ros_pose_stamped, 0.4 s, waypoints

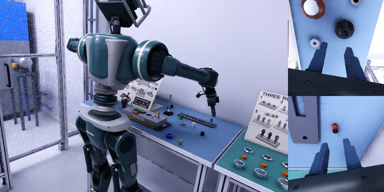R 610 -333 59, 10 -29 -95, 94 35 -1, 28. L 271 276 123, 0 -1 -100, -99 16 0, 33. Base. Camera -655 -759 540, 74 60 -30, 65 -76 8
right_pose: {position: {x: 0.6095, y: -0.3329, z: 0.0587}, orientation: {x: 0.563, y: 0.811, z: -0.092, w: 0.126}}
right_gripper: {position: 0.0276}
left_pose: {position: {x: 0.2706, y: 0.2764, z: 0.1226}, orientation: {x: 0.650, y: -0.760, z: 0.003, w: 0.003}}
left_gripper: {position: 0.0335}
base: {forward: 0.0000, left: 0.0000, turn_left: 0.000}

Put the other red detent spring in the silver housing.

right_pose: {position: {x: 0.6097, y: -0.3254, z: 0.0278}, orientation: {x: 0.559, y: 0.813, z: -0.093, w: 0.133}}
left_pose: {position: {x: 0.2703, y: 0.2763, z: 0.1227}, orientation: {x: 0.650, y: -0.760, z: 0.003, w: 0.003}}
